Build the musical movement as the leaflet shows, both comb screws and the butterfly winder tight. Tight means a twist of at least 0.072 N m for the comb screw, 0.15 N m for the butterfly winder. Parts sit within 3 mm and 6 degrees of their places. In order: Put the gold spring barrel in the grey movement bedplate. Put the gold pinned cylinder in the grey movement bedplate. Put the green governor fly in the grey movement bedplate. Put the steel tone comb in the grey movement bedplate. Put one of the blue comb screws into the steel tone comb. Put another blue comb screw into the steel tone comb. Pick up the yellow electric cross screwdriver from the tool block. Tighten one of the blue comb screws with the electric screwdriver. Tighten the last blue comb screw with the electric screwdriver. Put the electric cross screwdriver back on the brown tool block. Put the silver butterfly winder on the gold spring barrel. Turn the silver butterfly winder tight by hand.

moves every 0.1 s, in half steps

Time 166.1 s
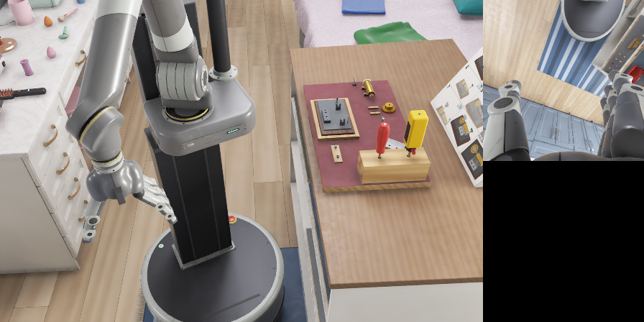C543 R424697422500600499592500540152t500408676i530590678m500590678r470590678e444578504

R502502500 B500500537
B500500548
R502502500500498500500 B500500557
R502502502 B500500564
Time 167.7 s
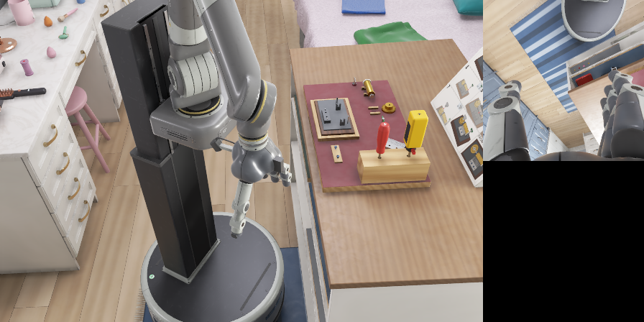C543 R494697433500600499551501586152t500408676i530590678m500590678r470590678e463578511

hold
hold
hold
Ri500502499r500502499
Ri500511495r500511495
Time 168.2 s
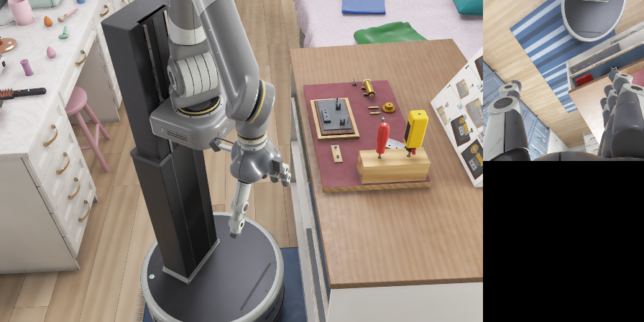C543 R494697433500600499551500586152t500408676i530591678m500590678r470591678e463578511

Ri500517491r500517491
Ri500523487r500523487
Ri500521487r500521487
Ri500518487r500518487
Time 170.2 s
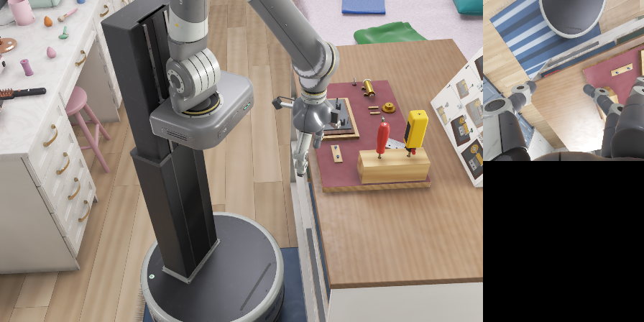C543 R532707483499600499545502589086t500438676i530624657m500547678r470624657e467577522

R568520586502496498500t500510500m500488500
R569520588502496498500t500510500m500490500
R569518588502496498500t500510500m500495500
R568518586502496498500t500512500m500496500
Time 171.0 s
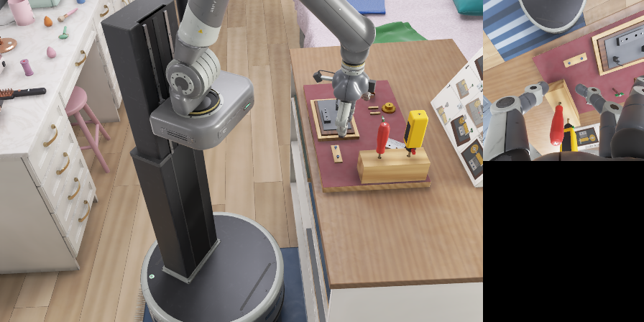C543 R562715522499600499540501592048t500460676i530624657m500532678r470624657e488582519

R566518585502496498500t500502500i500500499m500499500r500500499
R568520584502496498500t500509499i500499501m500492498r500498501
R568520586502496498500t500502501i500502498m500508502r500502498
R567518589502496498500i500504496r500503497
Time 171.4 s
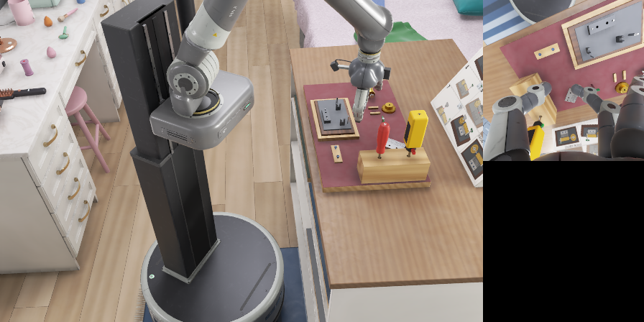C543 R578719542500600499538501593036t500466675i530622660m500525676r470619662e504589521

R566518587i500503497r500503497
R568520586500496498500i500504497r500505496
R568520586r500505496
R566518587502496500500i500502498
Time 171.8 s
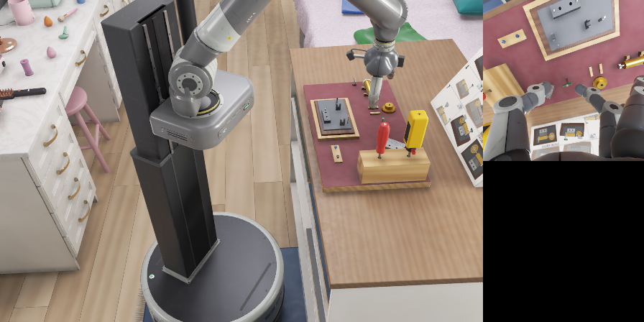C543 R593722561500600499535501594044t500465676i530624658m500532678r470621660e518599529

R566518585502494498500r500503497
R568518584
R565522583502496498500r500501499
R553536571
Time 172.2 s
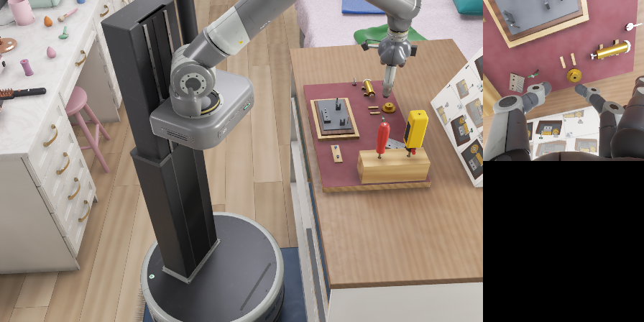C543 R608726581499600500532501595044t500465676i530625657m500532678r470624657e531613539

R538550549
R521548524
R507538505
R499522496
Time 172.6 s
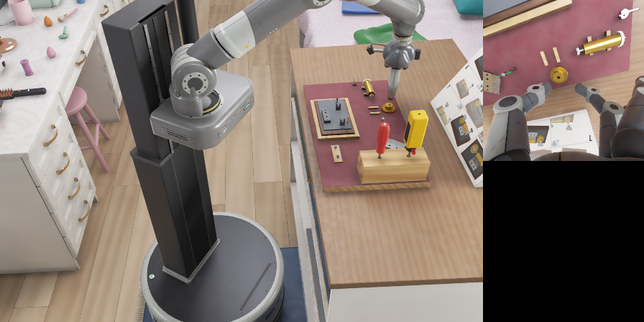C543 R613736588500600500532500595044t500465676i530625657m500532678r470625657e537623544

hold
hold
hold
hold
hold
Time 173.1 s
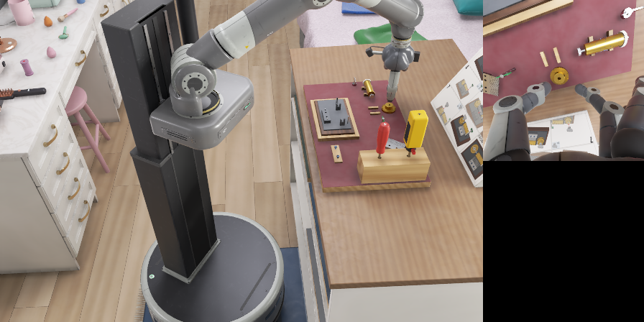C543 R613737588500600500532500595044t500465676i530625657m500532678r470625657e537623544

hold
R500504498
hold
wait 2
R499516496
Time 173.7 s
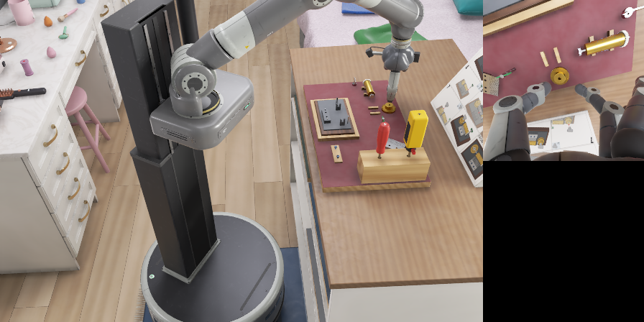C543 R613737587500600500532500595044t500465676i530625657m500532678r470625657e537623544

R498532492
R498544490
R496548491498500502500
R497540495
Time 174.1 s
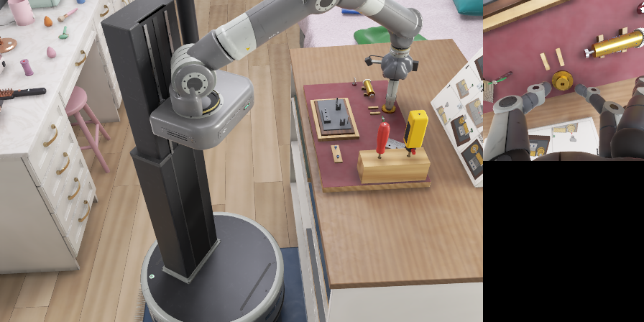C543 R612746585499600500532501595044t500465676i530625657m500532678r470625657e539627544

R500524500t500504500m500496500
R498512500t500512500m500488500
Rt500512500
R500502500t500512500m500490500
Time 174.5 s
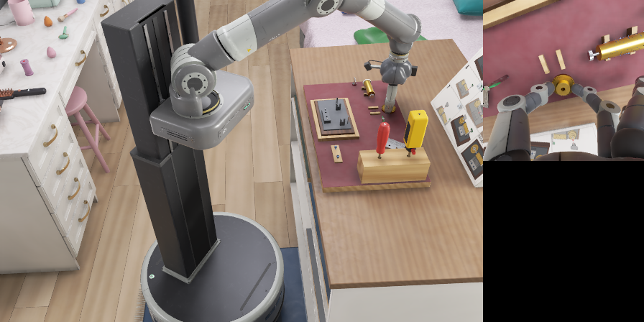C543 R612749585499600499532501595028t500473676i530625657m500524678r470625657e540629544

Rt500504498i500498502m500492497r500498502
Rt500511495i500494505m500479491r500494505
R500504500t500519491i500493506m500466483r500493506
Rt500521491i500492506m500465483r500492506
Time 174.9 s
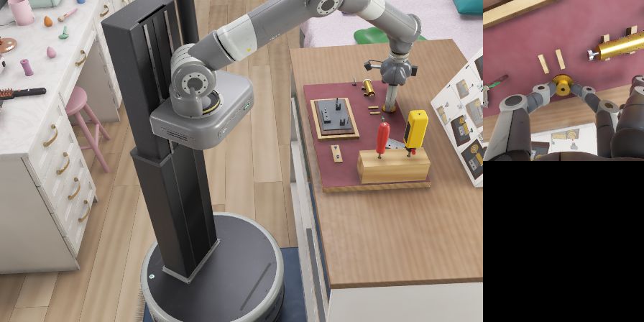C543 R612749586499600499532501595025t500475675i530620661m500524679r470620661e540629544

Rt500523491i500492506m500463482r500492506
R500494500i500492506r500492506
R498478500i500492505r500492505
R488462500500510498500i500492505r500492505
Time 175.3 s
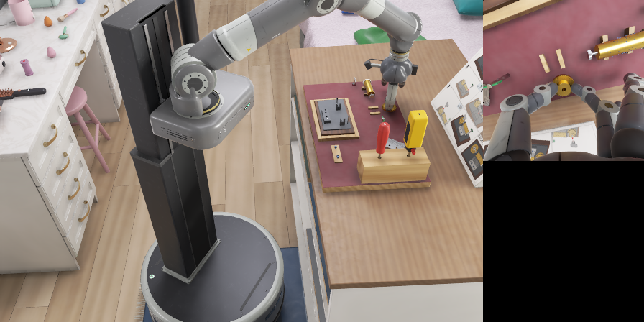C543 R612746586499600499532501595024t500478674i530610668m500525679r470610668e539627544

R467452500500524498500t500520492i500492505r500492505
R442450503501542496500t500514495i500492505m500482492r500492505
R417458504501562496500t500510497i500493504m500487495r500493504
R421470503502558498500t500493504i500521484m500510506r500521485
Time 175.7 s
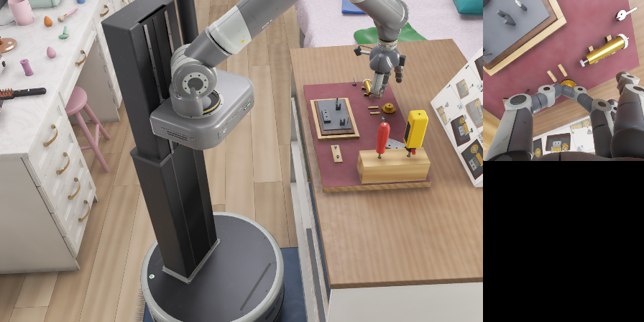C543 R600736586503600500560498580000t500487672i530601674m500505672r470601674e529612544

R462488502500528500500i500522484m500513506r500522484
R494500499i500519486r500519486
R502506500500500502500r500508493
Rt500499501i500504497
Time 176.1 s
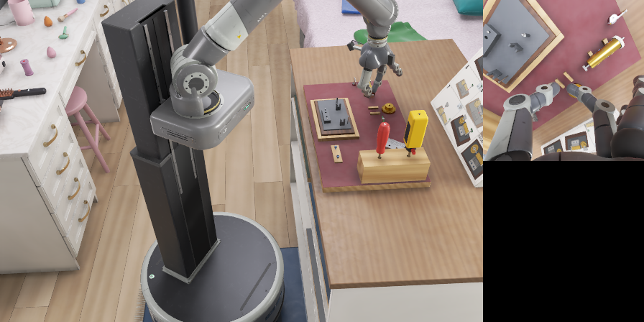C543 R595734586503600500570498571013t500481675i530623658m500517678r470624657e525608545

hold
Rr500502498
Rt500498500m500502500
R508498498500494500500t500490500m500510500
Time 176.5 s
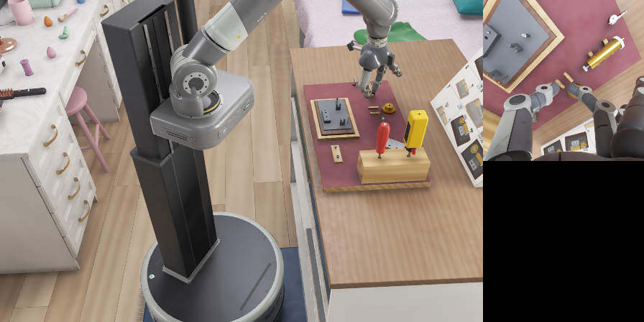C543 R595734586503600500570498571014t500480676i530625656m500518678r470622659e525608545

R520494498500484500500t500485500m500515500
R542488496498470502500
R562480492499456504500
R566492493501452504500
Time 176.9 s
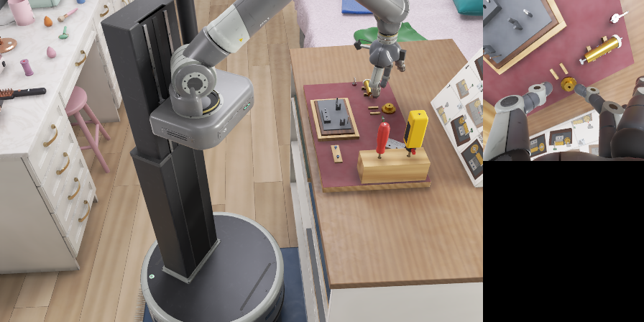C543 R604731586501600500552499586042t500466676i530625657m500532678r470622659e530612543

R560514492500456502500
R540530496500470502500
R516536499
R502526500
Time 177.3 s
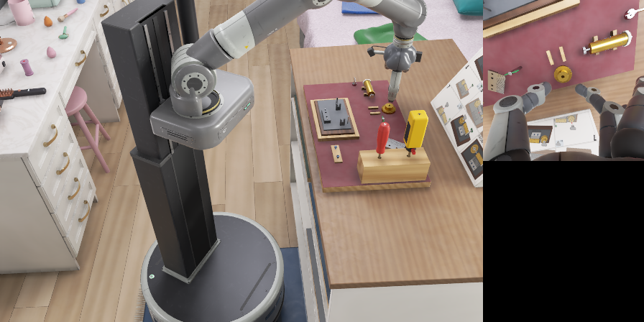C543 R613736585499600500531500595044t500465676i530625657m500532678r470622659e537622542

R498512500
R498504500500500498500
hold
hold
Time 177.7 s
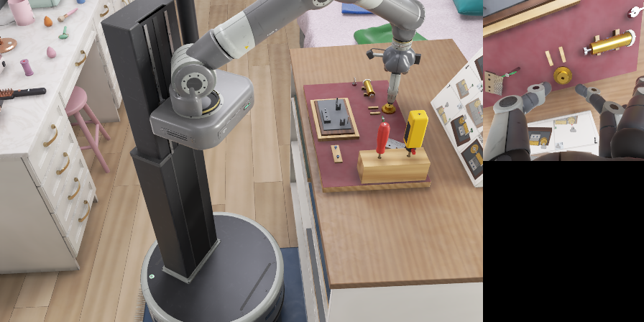C543 R613737585500600500531500595044t500465676i530625657m500532678r470622659e537622542

R500512498
R500528498
R498542500
R498548500
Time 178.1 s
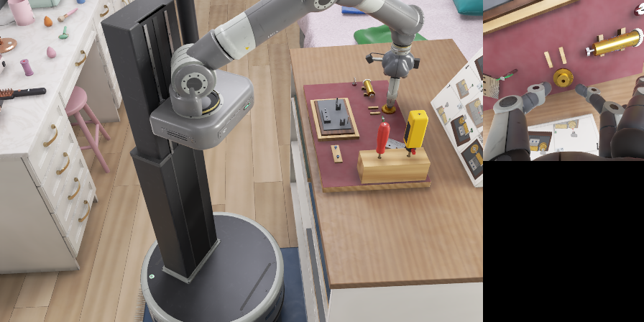C543 R612742584500600500532500595044t500465676i530625657m500532678r470622659e538625543

R498542500
R498528500t500502500m500498500r500502498
R500514500t500510500m500490500
Rt500512500m500488500
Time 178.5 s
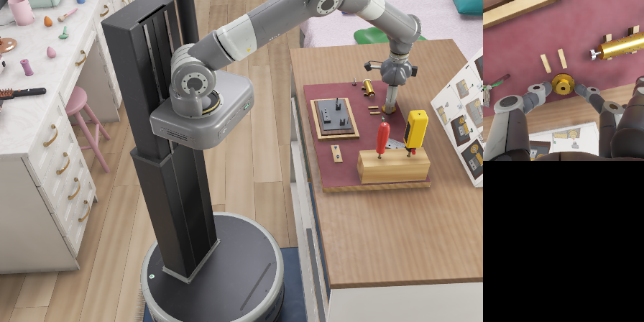C543 R612749585500600500531500595039t500468676i530625657m500530678r470622660e540628543

R500504500t500512500m500488500
Rt500504499i500499501m500494498
Rt500511496i500494505m500482493r500499500
Rt500519492i500493506m500469485r500496503
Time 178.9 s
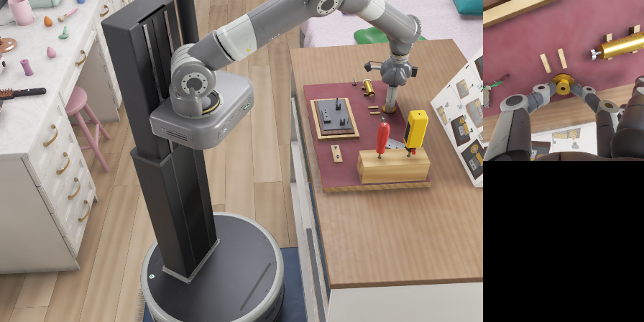C543 R612749585500600500531500595025t500475676i530623658m500524679r470620661e540628543

Rt500522490i500493506m500464482r500494505
R498490498500502500500t500523491i500492506m500462482r500495504
R498474498i500492506m500462481r500496503
R484460501500512498500i500492506m500465483r500496503
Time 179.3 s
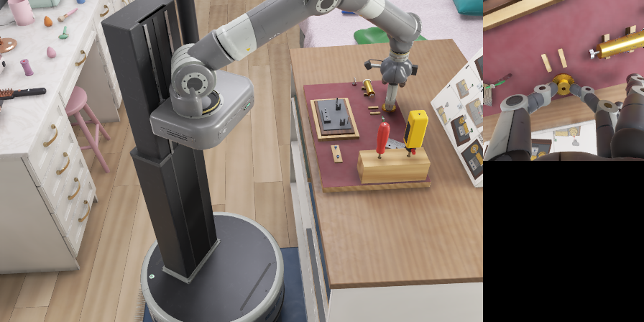C543 R612746584500600500532500595020t500477675i530614666m500521678r470612667e539626543

R464450503500528498500i500492505
R436450505500548498500i500492505r500497502
R411458505501564496500
R399462506501574496500i500493504
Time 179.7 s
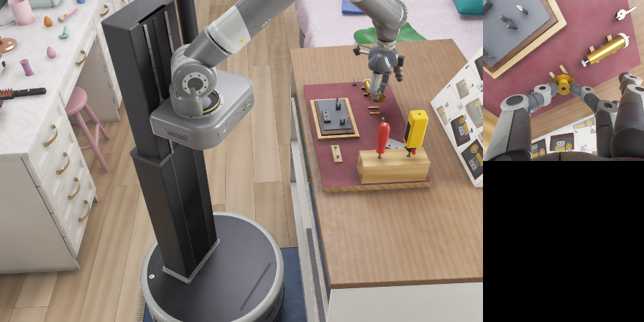C543 R599736585503600500563498578020t500478675i530605672m500521678r470608670e528610544

R395462507501578496500
R397462506504578497500
R398464508505578497500
R413476505504566497500i500498501r500499500
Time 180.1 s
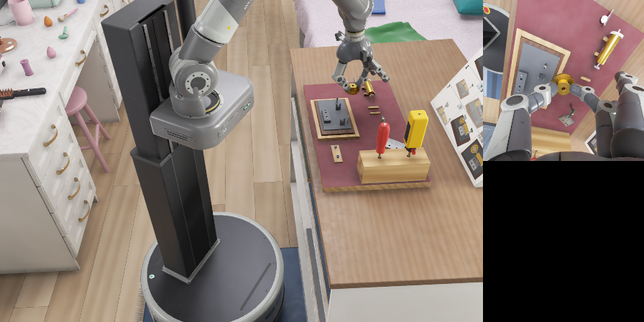C543 R576727587507600500596493528020t500478675i530600675m500521678r470608670e508594548

R432494505504552499500
R460514504502532500500r500498501
R486528501i500499500r500495503
R498524500
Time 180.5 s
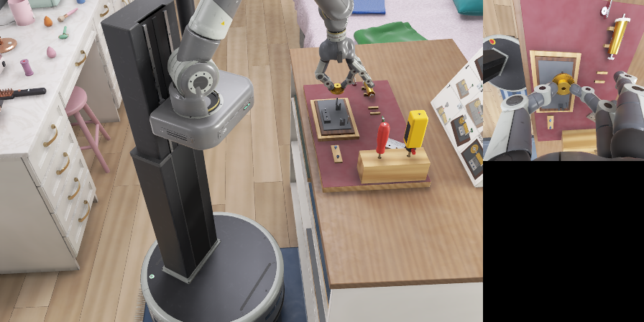C543 R566728588509600500600491502020t500478675i530598675m500521678r470605672e502590550

R502512500i500498500r500496502
Ri500497501
Rr500498501
Rr500497501
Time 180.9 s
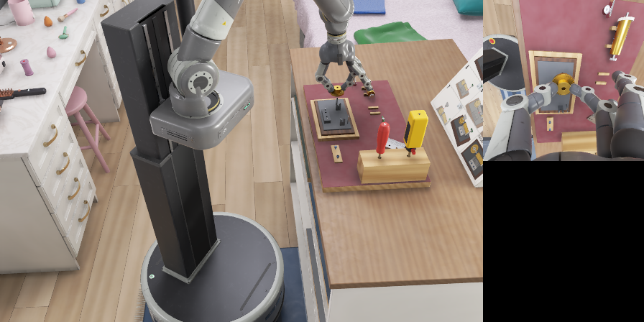C543 R566730588509600500600491502020t500478675i530595676m500521678r470600674e503591551

R500506500
R500510500502500502500
R502514502r500497501
R502514502500500502500
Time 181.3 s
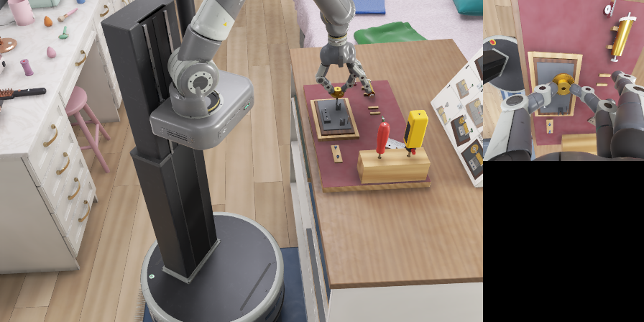C543 R566732588508600501600492502020t500478675i530595676m500521678r470596676e504592550

R500514502500500502500
R502514502
R502514502
R500514502
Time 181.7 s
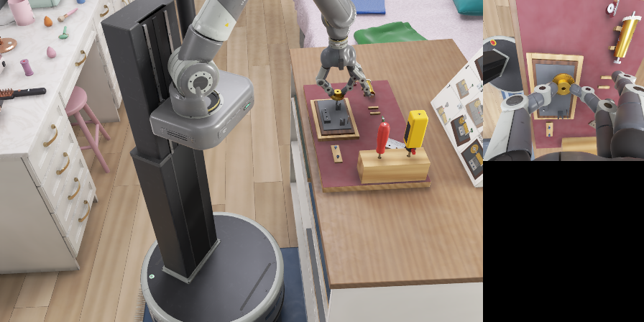C543 R567734588507600501600493502020t500478675i530595676m500521678r470595676e507593551

R500518500
R500524500
R500528500
R500530500
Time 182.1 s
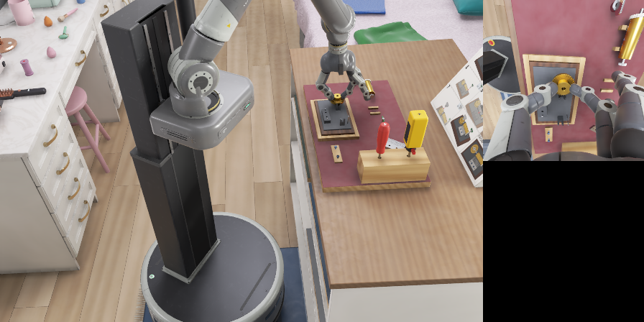C543 R567740588507600501600493502020t500477675i530595676m500521678r470595676e509596553

R498526498
R500518500
hold
R500504500
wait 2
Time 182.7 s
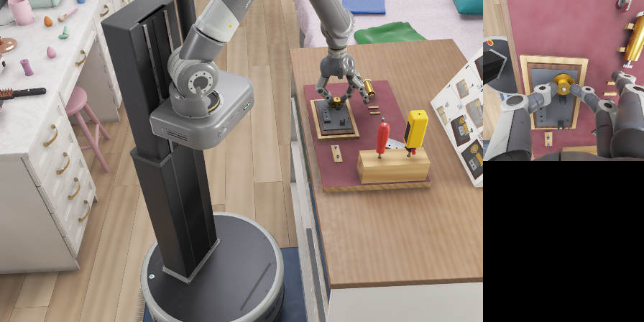C543 R567743588507600501600493502020t500478675i530595676m500521678r470595676e511598554

R500502500500500502500t500514495m500476490
Rt500503499m500494498
Rt500499500m500501500
Rt500498500m500502500
